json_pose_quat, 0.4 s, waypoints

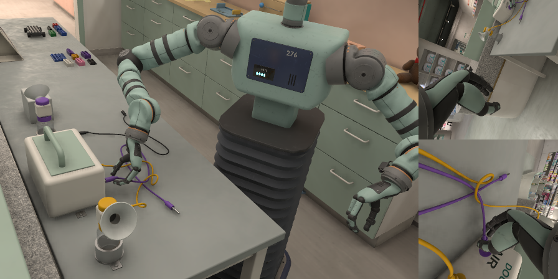R 474 -299 47, 49 -52 -70, 45 84 -31, 19, tips 13 24 104, 18 56 106, 3 56 105. L 431 339 151, 33 8 -94, -67 72 -17, 26, tips 13 -20 104, 18 -58 105, 3 -59 105. Base. Camera 1175 250 708, -80 -32 -51, -43 90 11
{"right": {"position": [0.474, -0.299, 0.047], "rotation": [0.313, 0.171, 0.906, -0.228], "gripper": 0.019, "thumb": [0.013, 0.024, 0.104], "index": [0.018, 0.056, 0.106], "middle": [0.003, 0.056, 0.105]}, "left": {"position": [0.431, 0.339, 0.151], "rotation": [0.170, -0.375, 0.911, -0.026], "gripper": 0.026, "thumb": [0.013, -0.020, 0.104], "index": [0.018, -0.058, 0.105], "middle": [0.003, -0.059, 0.105]}, "base": [0.000, 0.000, 0.000]}

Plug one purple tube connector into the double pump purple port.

{"right": {"position": [0.467, -0.296, 0.045], "rotation": [0.483, 0.137, 0.822, -0.270], "gripper": 0.020}, "left": {"thumb": [0.012, -0.020, 0.104], "index": [0.017, -0.058, 0.105], "middle": [0.004, -0.059, 0.105]}}
